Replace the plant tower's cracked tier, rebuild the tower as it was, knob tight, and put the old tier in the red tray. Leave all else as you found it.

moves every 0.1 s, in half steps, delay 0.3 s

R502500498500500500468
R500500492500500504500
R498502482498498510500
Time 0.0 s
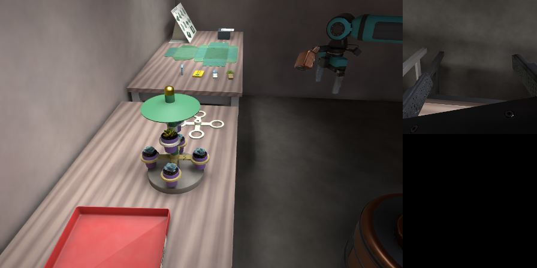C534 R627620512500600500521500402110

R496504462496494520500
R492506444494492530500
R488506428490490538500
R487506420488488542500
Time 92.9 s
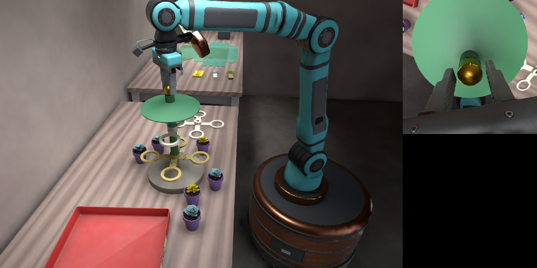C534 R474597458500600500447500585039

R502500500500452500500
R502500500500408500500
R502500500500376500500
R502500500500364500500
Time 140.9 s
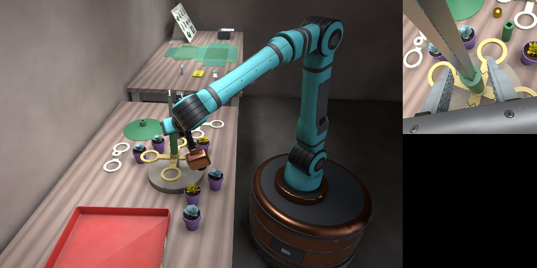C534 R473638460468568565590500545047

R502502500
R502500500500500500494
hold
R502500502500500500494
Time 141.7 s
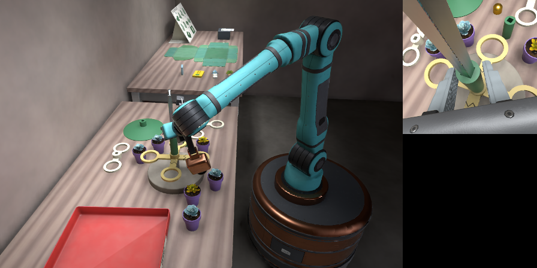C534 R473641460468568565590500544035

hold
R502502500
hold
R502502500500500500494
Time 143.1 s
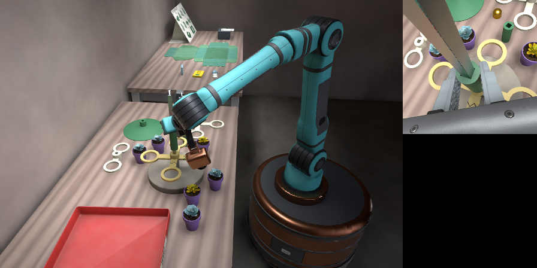C534 R473634460468569565589500545026

R502364502
R502366502
R502366502
R502366502
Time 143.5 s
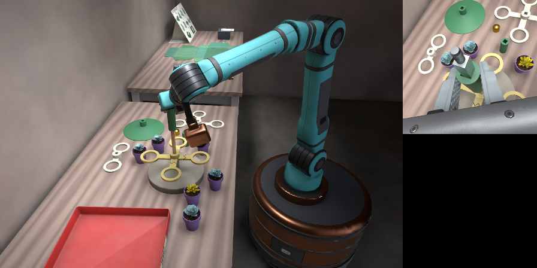C534 R473612460468569565590500545026

R500368502
R500380502
R496398502
R488434500
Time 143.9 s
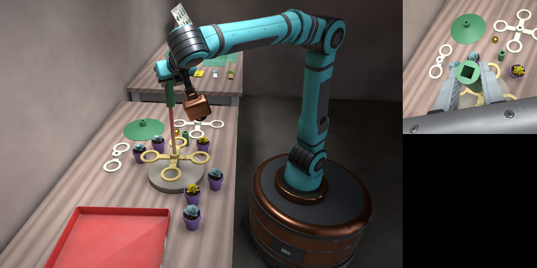C534 R473588460468569565589500545026

R474472496500498502500
R456522492500496502500
R446558492500494502500
R438590490500494500500
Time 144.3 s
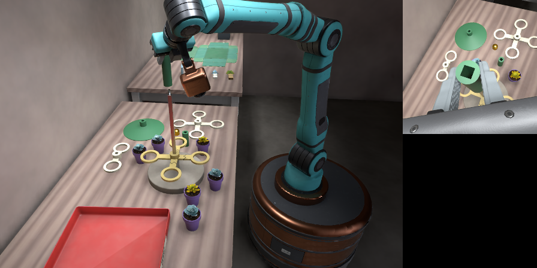C534 R472572459468569565589500545026

R436608490500492500500
R436616490500492500500
R438618492500492500500
R438620490500492500500
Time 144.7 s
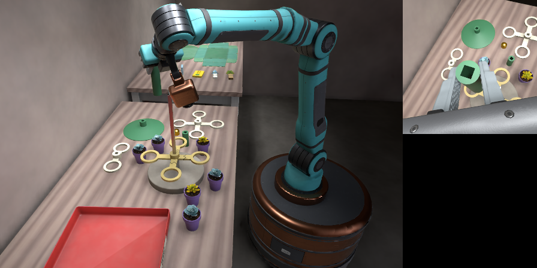C534 R462582458465569564588500547026

R438620490498492500500
R438618490498490500500
R436618492498488500500
R436618494500482500500
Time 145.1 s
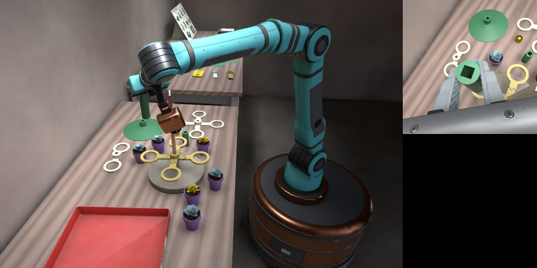C534 R451602456463568563586500551026

R436620496500478500500
R436618496500476500500
R436618496498478500500
R436618494498482500500
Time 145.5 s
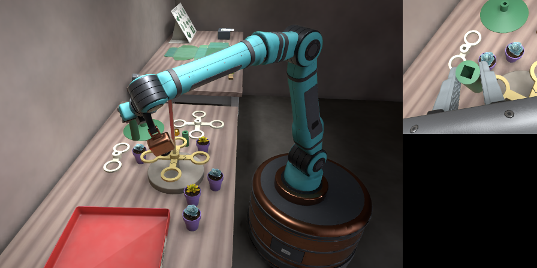C534 R439623454458568560582500558026

R438618492498486500500
R442618492500488500500
R448612492500488500500
R462596496
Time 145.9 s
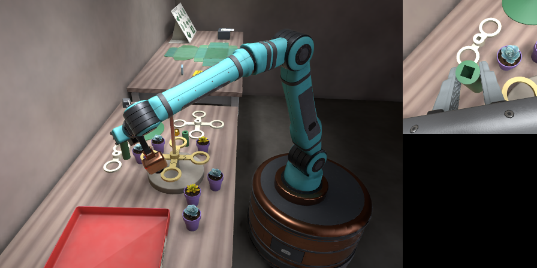C534 R428644453451569554574500567026

R478576498
R492548500
R498528500
R500512500
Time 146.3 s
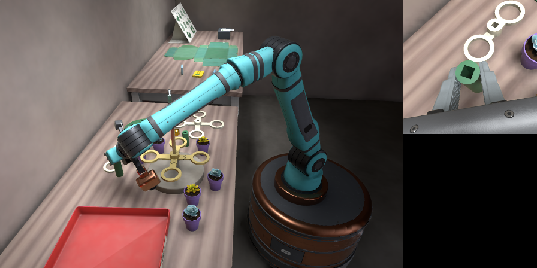C534 R419663452448569551570500571026

hold
hold
R502502502500498500515
hold
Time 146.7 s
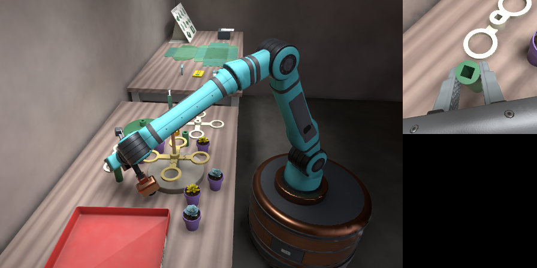C534 R418667452448569551570500572026

hold
hold
hold
hold
R502496500
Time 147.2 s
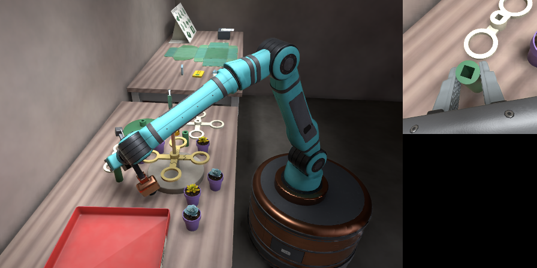C534 R418668452447569550569500572037

R502482500
R502464500
R506436500498500500500
R514418500496502498540
R540410494490502490540
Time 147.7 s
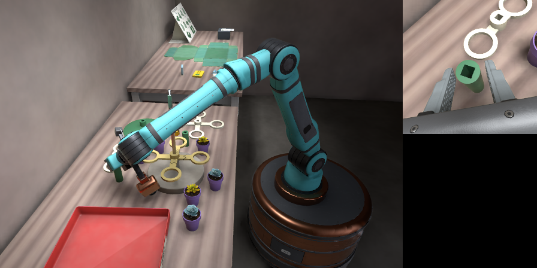C534 R418667452448569550569500572041

R570414488484502482540
R598424483476502476522
R614436479472504472500
R622444475470504472500
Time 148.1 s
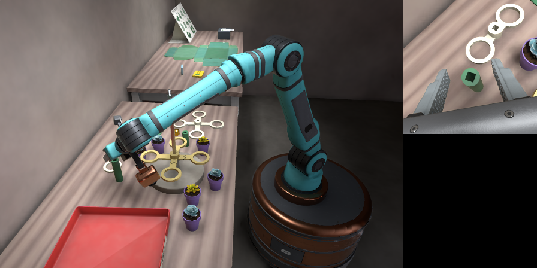C534 R421655451449571549570500572069

R624446471472504472500
R622446465476504476500
R618444463480506480500
R618444473482506482500
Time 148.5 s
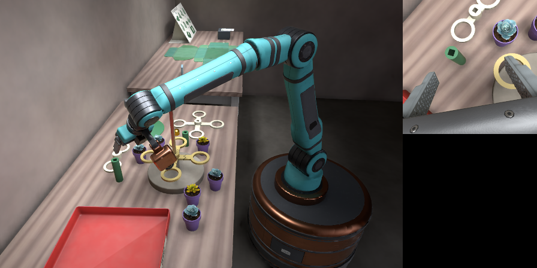C534 R438642447462584538571500571091

R622446491480506482500
R624450517478504480500
R622458537476504478500
R616472553474504476500
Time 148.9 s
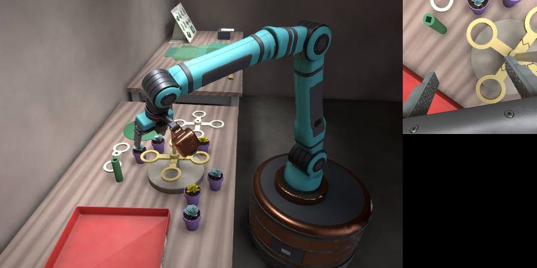C534 R459632441474592527573500569091

R610490559474504476500
R598526555478504478500
R582560547482502482500
R560596534486502486500
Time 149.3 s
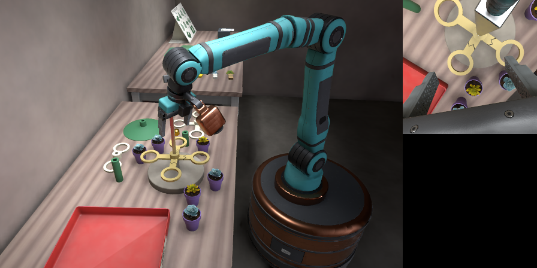C534 R480625445486598515574501567091

R542614526490502490500
R528622516494502494500
R518616510496500496500
R510596506
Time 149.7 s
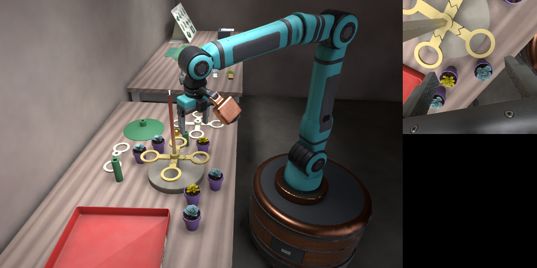C534 R495632453497600503575501566091

R504570504
R502538502
R502516500
hold
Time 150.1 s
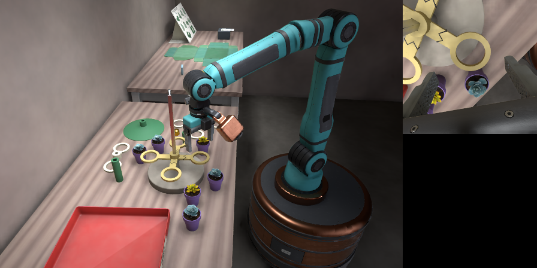C534 R498652456500600500575500566091

hold
hold
R502514502
R502528502
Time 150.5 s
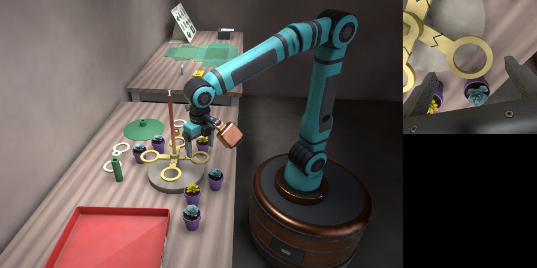C534 R498657456500600499575500566091

R502542502
R500546500
R500538500
R502528500
R502514502
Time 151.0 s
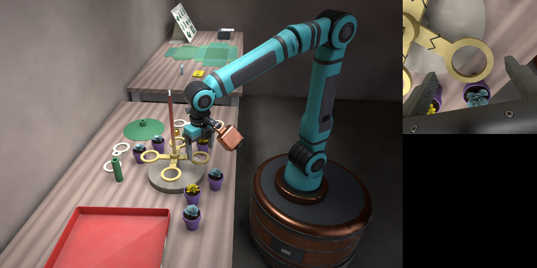C534 R498661456500600499575500566091

hold
hold
R502502500500500500494
hold
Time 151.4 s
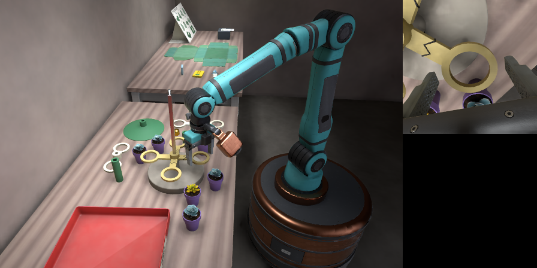C534 R498666456500600499575500566091

R502500500500500500494
hold
R500500500500500500494
hold
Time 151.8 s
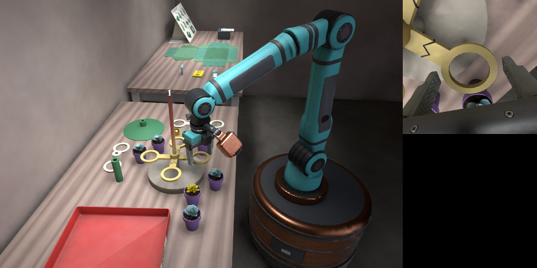C534 R498667456500600499575500566085

R502502500500500500494
hold
R502500502500500500494
hold
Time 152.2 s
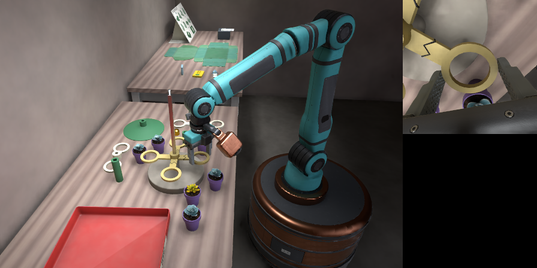C534 R498666456500600500575500566073

hold
hold
R502484500
R502464500
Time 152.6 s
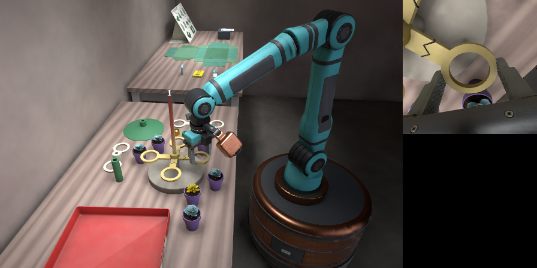C534 R498666456500600500575500566069

R502430500
R502404502500500502500
R502382502
R502372502
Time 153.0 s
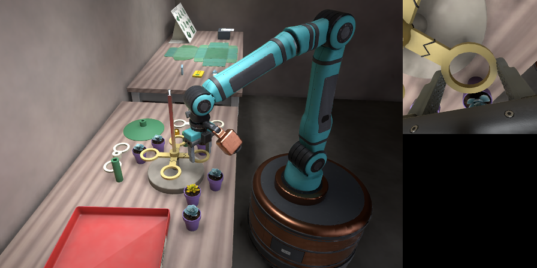C534 R498663456501600500575500566069

R500368500
R500368500
R502366500
R502366502
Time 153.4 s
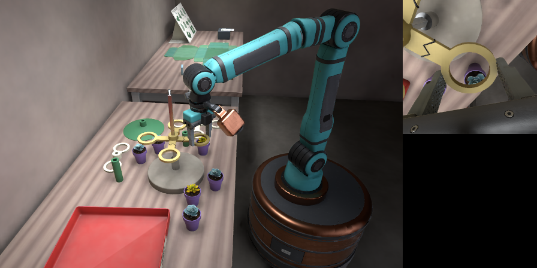C534 R498643456500600499575500566069

R502366502
R502368502
R500368500
R500372498
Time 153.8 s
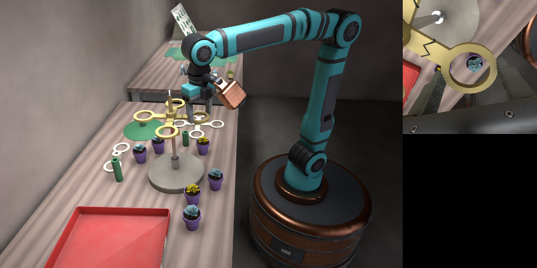C534 R498619456500600499575500566069

R496384492
R488404480500498500500
R472442458500496500500
R458480436500494500500
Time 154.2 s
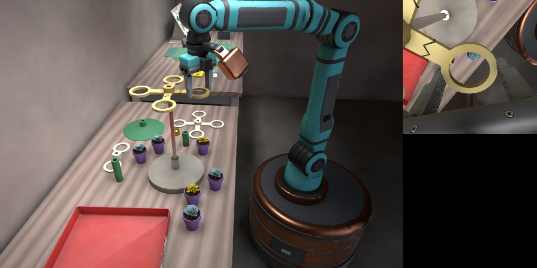C534 R498596456500600499575500566069

R447520418500494502500
R441546410500492502500
R441564408500492502500
R441574406500490500500
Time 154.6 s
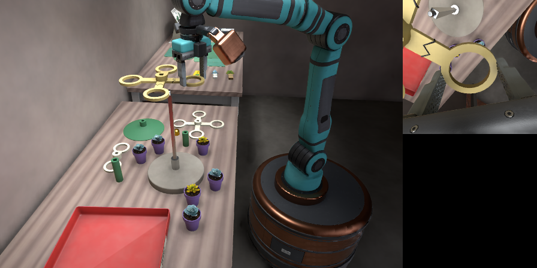C534 R493586448501600500574500567069

R445580410500490500500
R449584412498488500500
R455590418498486502500
R463598422498484502500
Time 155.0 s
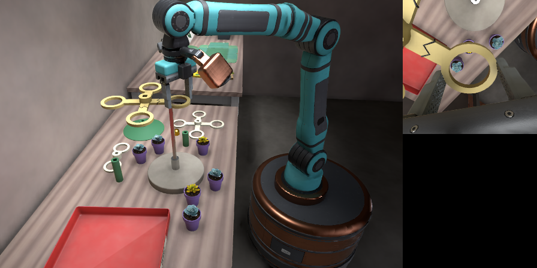C534 R482597432500600500570500571069

R470606428500482502500
R474608432500482502500
R476608432500484500500
R472608430498488500500
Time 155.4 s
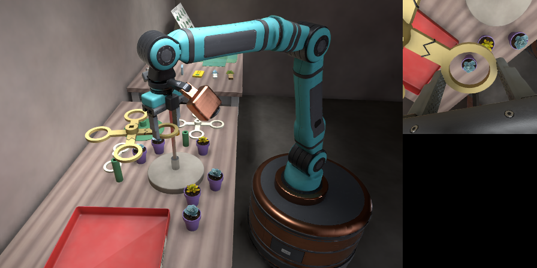C534 R474613417500600500564500577069

R470606428498490500500
R468604426498492502500
R468602426500492502500
R468602424500494502500
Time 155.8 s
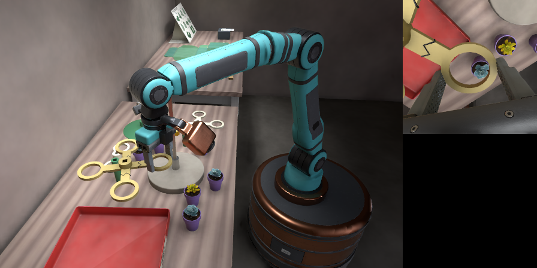C534 R469632405501600500557499582069

R466602424498492500500
R466600426498494500500
R466598428498494500500
R470592432500494502500
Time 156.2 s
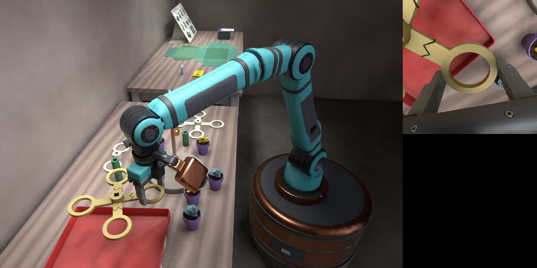C534 R463650391500600501553499585069

R478574446
R484554464
R492528482
R498512494498500500500
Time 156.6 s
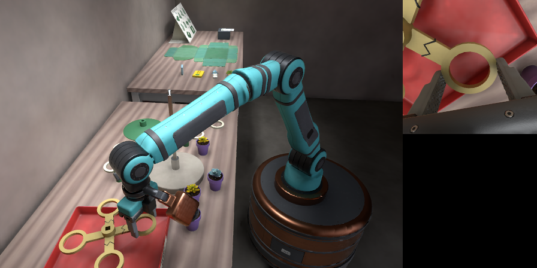C534 R457667378501600500549499587069

hold
hold
hold
R498500506502494504500
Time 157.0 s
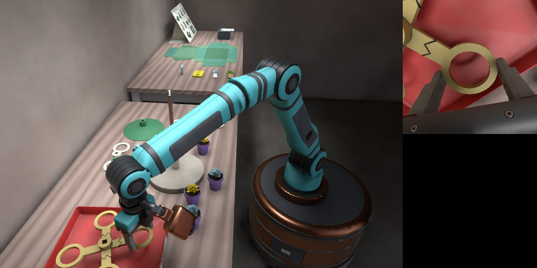C534 R456672375500600500549500587069

R496500508502490508500
R496504510502486510500
R496508510502486508500
R498526508502490506500
R500544506
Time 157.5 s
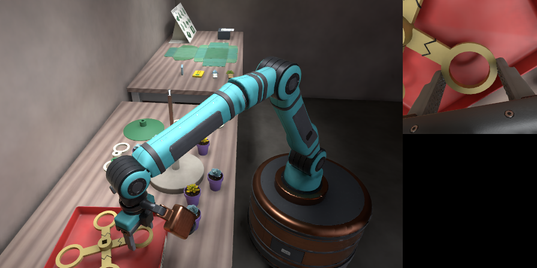C534 R455673375499600501547500589069

R502558504
R500556502
R500542502
R500528502
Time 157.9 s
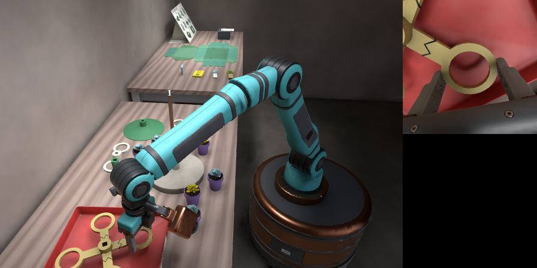C534 R455677376495600502541500591069

R502512502
hold
hold
hold
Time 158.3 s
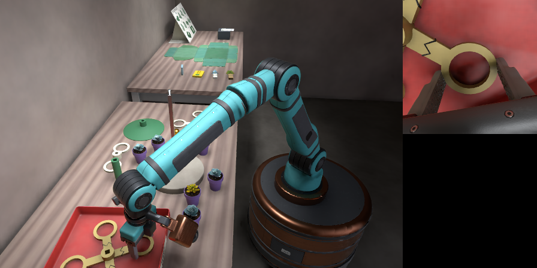C534 R455685376495600502541500591069

R500502502500500500516
hold
hold
hold
R502490502
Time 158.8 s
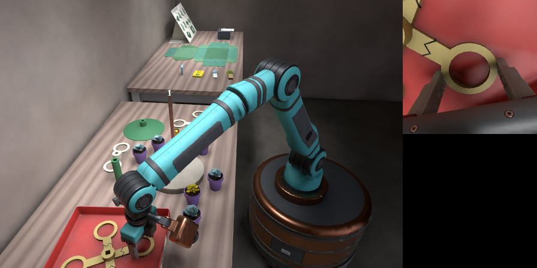C534 R455685376495600502541500591075

R502474502
R504446504
R506418510500504500500
R516404526500512500500
R532404552500522500500
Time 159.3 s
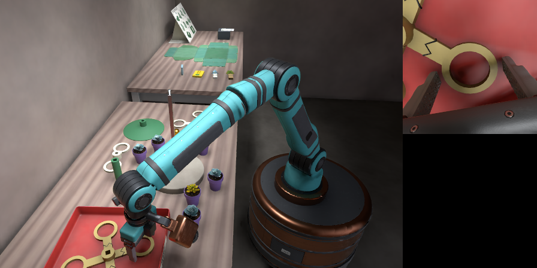C534 R455684376495600502541500591085

R549418578498532500506
R561440598498538500500
R567462608500542500500
R569480612500544498500
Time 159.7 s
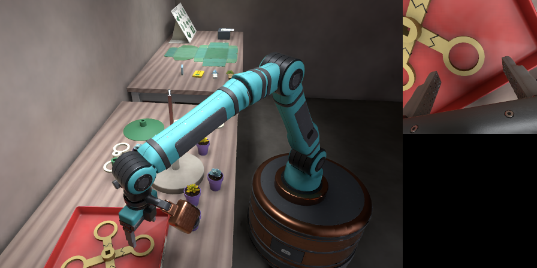C534 R457669380495600502546500589085

R569490612500546498500
R569496612500546498500
R569500614500546500500
R569500614500546500500
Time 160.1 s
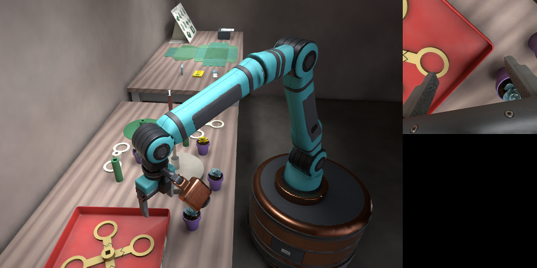C534 R468661397496600503566501575091

R567500616500546500500
R567500616498546498500
R565502618498546498500
R565500618498546498500
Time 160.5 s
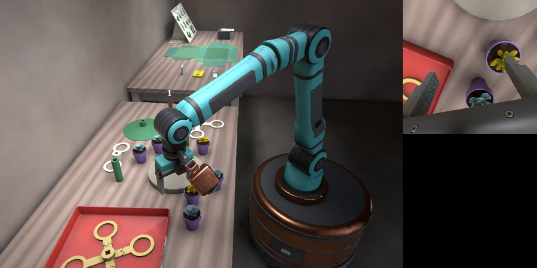C534 R480661417497600503584501554091

R563500618500546500500
R563500620500544500500
R559502622500544500500
R553502622500544500500
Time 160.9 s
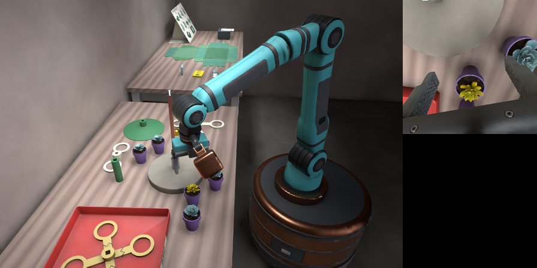C534 R491661437499600502596500528091

R545502622500546500500
R535502624500546500500
R523502624500546500500
R511500624500546500500
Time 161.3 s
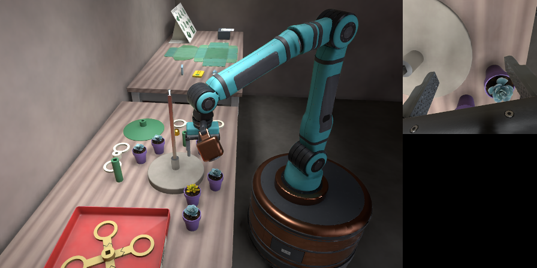C534 R502661458499600502600500501091

R497500624500544500500
R485500626500544500500
R473504626500544500500
R463504624500546502500
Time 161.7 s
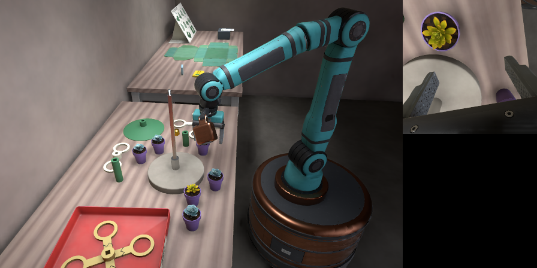C534 R506661479500600501596500473091

R455512622500546502500
R453522622502546502500
R455544612502540500500
R461564592502532500500
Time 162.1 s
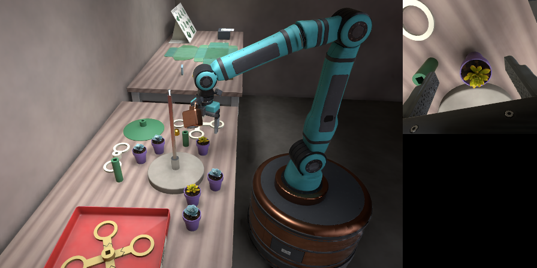C534 R503661501500600500586500448091

R472574564502522500500
R484568536502512502500
R494550516502506502500
hold
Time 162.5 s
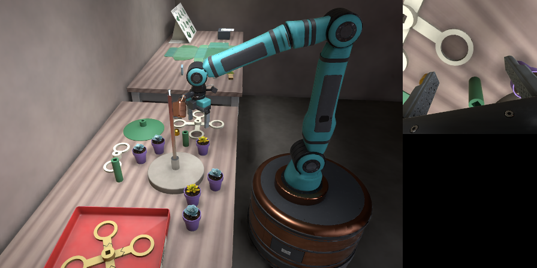C534 R496667520500600499570499428091

R500510502
R500502500
hold
hold
